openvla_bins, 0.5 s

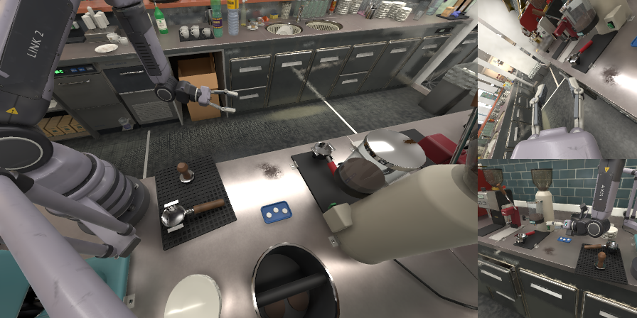R -23 -183 515, 97 15 16, -15 99 -5, 40. Camera 557, 0 -59 -81

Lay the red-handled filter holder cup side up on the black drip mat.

204 174 141 197 128 153 110
